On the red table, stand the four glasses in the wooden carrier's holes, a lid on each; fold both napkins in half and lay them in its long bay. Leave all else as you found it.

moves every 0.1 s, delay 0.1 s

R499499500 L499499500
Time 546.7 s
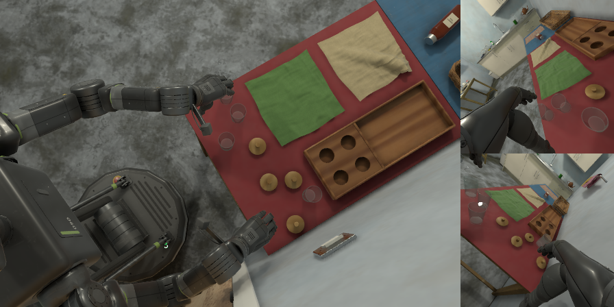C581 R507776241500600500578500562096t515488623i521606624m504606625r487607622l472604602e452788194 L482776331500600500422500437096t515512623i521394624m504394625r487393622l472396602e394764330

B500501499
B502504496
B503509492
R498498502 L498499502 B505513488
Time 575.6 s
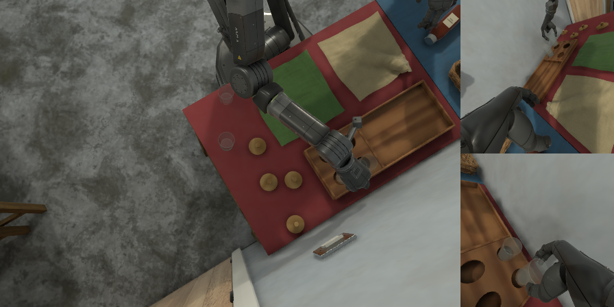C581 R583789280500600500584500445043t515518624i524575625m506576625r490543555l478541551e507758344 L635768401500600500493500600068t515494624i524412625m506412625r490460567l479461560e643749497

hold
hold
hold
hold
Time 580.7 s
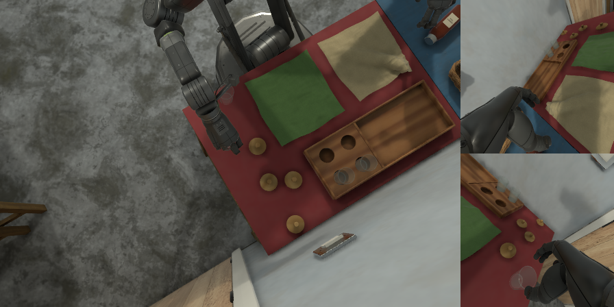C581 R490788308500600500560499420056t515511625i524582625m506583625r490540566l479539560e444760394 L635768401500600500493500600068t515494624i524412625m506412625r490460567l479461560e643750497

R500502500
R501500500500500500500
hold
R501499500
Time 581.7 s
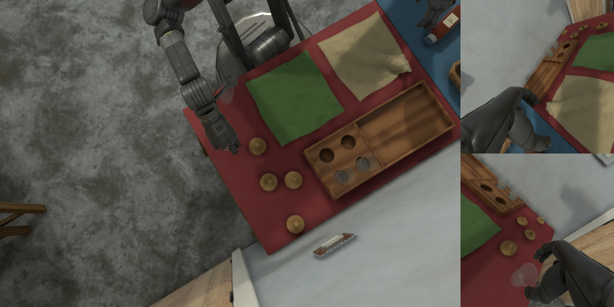C581 R490789308500600500560500420056t515511625i524582625m506583625r490540566l479539560e444760394 L635768401500600500493500600068t515494624i524412625m506412625r490460567l479461560e643750497

hold
R501509499
R502518498e508507504
R502522498
R501521499t500502500i500497500m500497500
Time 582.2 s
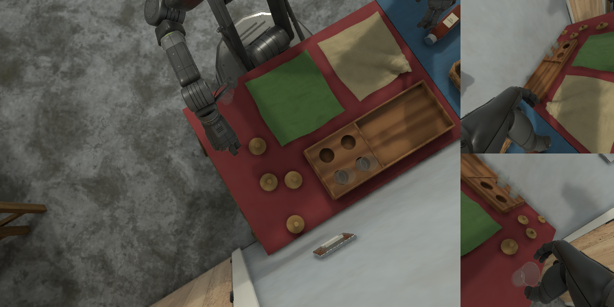C581 R490794307500600500560500420056t515511625i524582625m506583625r490540566l479539560e446762395 L635768401500600500493500600068t515494624i524412625m506412625r490460567l479461560e643749497

R501515500t500508500i500491500m500491500
R501508500t500511500i500489500m500489500
R501502499t500505499i499498499m500498499
Rt501511498i499497499m500498498r500500498l500501498
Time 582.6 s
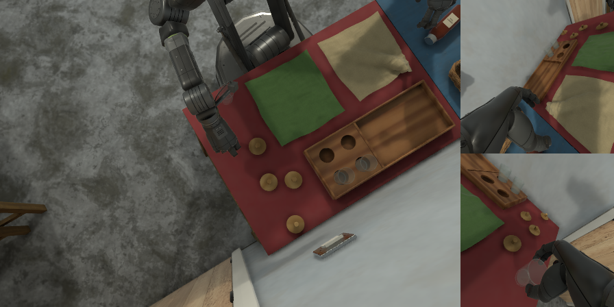C581 R491800307500600500560500420045t515515625i524575626m506575626r490540566l479539560e447763396 L635768401500600500493500600068t515494624i524412625m506412625r490460567l479461560e643749497

Rt501519497i499493499m500494498r500500497l501500497
Rt501519497i499491499m500492498r500500497l501500497
Rt501520496i499488498m500490498r500500497l501500497
Rm500489498r500500497
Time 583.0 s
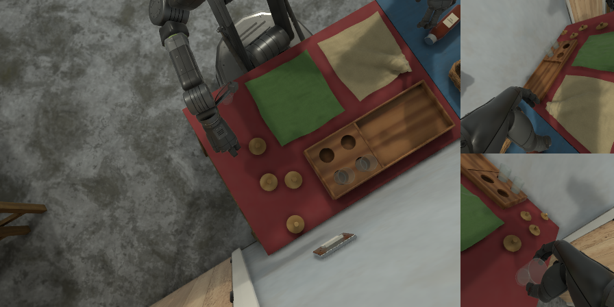C581 R491800307500600500560500420043t515518624i524576625m506576625r490540563l479539557e447763397 L635768401500600500493500600068t515494624i524412625m506412625r490460567l479461560e643749497

R501498500r500500497l500500498
R505485500t502520496r500500497l500500498
R512472500500499500500
R529470499500497500500r500501498l500501498
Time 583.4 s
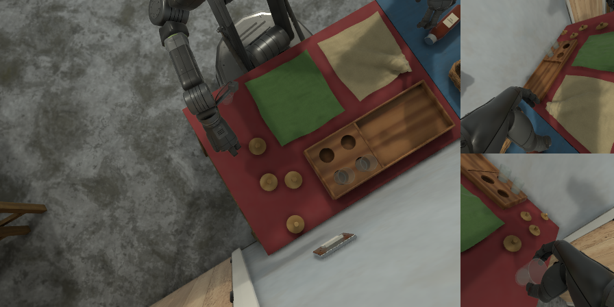C581 R492796307500600500560500420043t515518624i524576625m506576625r490540559l479539554e447762395 L635768401500600500493500600068t515494624i524412625m506412625r490460567l479461560e643749497

R545478499500495500500
R555487499500495500500
R557493500500494500500r499501499l500501499
R557496500500494500500
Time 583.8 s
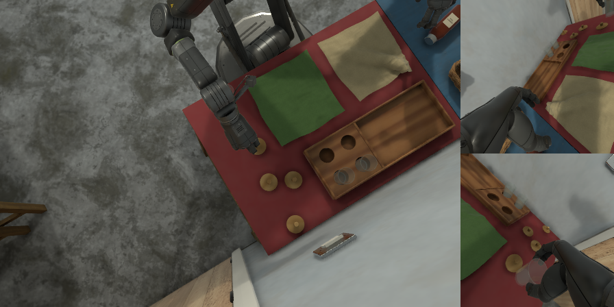C581 R510788308500600500565500424043t515518624i524576625m506576625r490541557l479540552e452764383 L635768401500600500492500600068t515494624i524412625m506412625r490460567l479461560e643749497

R556497500500494500500e529511473
R557497500500494499500r500501499l500501499
R556497501500495499500
R557496500500495500500
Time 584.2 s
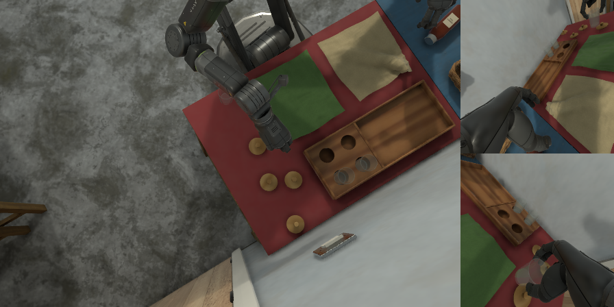C581 R534787308500600500571500430043t515518624i524576625m506576625r490542556l478542551e465768372 L635768401500600500493500600068t515494624i524412625m506412625r490460567l479461560e643749497

R555496500500494500500
R556496500500494499500
R556497501500494499500
R555497501500494499500
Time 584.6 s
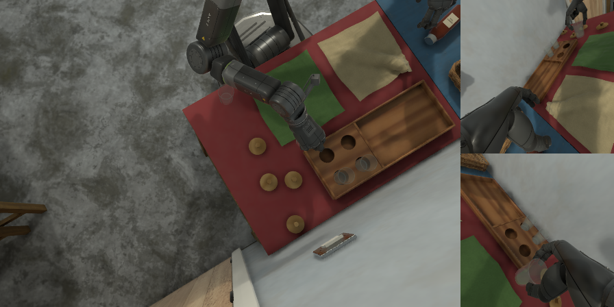C581 R557786309500600500577500436043t515518624i524576625m506576625r490542556l478542551e482770363 L635768401500600500493500600068t515494624i524412625m506412625r490460567l479461560e643749497

R555496501500494500500
R555496500499495500500
R553497500499495499500
R538503501500496499500
